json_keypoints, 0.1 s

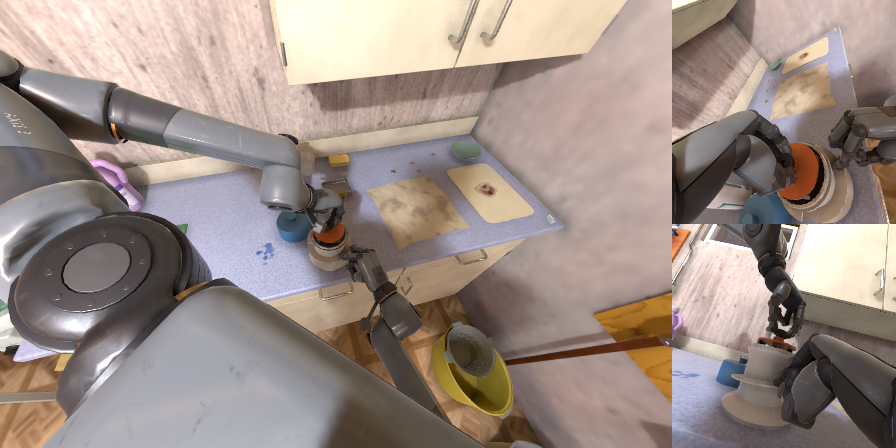R 392 166 60, 22 81 -54, 52 37 77, 0, tips 24 44 81, 24 50 125, 6 44 75, -13 40 67. L 413 229 159, -1 -1 -100, -98 19 1, 20, tips 17 -29 123, 25 -63 125, 6 -67 125, -13 -41 64. Base. Head 30 54. Camera 113 36 646, 51 29 -81, 50 -87 0
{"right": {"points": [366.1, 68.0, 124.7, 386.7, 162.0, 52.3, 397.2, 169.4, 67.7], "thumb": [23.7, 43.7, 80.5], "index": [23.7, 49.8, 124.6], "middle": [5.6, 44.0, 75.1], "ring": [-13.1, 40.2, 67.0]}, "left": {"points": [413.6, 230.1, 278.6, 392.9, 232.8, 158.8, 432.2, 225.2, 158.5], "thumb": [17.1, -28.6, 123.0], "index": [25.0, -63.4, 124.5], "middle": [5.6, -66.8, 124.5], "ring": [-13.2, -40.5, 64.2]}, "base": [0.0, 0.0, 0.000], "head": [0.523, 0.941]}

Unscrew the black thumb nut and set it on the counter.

{"right": {"points": [366.6, 67.9, 119.9, 387.2, 161.1, 46.4, 397.7, 168.6, 61.6], "thumb": [23.7, 44.1, 80.1], "index": [23.7, 45.1, 122.0], "middle": [5.6, 43.3, 75.0], "ring": [-12.6, 39.7, 67.2]}, "left": {"points": [415.4, 230.9, 277.5, 401.0, 227.8, 157.7, 425.8, 231.3, 157.3], "thumb": [18.1, -39.6, 120.0], "index": [24.0, -56.4, 122.5], "middle": [5.6, -60.8, 122.5], "ring": [-13.2, -40.5, 61.2]}, "base": [-0.1, 0.0, 0.000]}
